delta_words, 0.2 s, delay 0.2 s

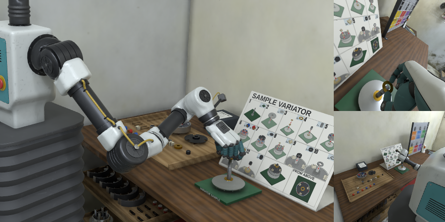R 234 648 1439, 14 98 11, 74 -3 -68, 12, tips 18 27 106, 17 65 108, 6 44 68, -10 41 60, -22 41 55. Base. Camera 761, 1 32 95, 100 -4 0

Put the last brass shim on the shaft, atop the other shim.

R down 28 tipaway 2 tipright 1 close 3t500501499i500496498m500500500r500500499l500500500 B500500500
